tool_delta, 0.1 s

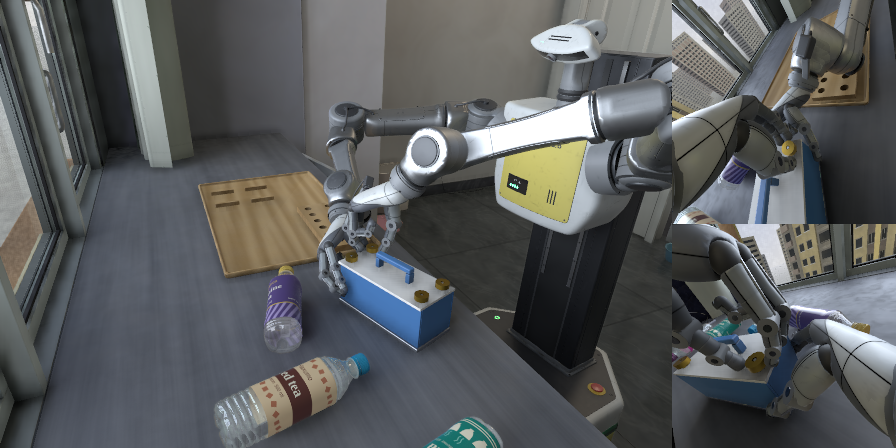R 49 481 755, 53 57 -63, -76 0 -64, 85, tips 10 0 134, 26 105 137, 8 98 136, -11 46 60. L 71 414 769, -1 100 0, 89 1 -45, 26, tips 15 -30 134, 26 -71 136, 7 -72 136, -11 -44 71. Base. Camera 521, 0 43 90, 100 0 0

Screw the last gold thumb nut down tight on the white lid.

R500500500500500500485t495532499i500494502m499480497r500500500 L502500500500500500499t500500500i500501500r500500500 B500500500
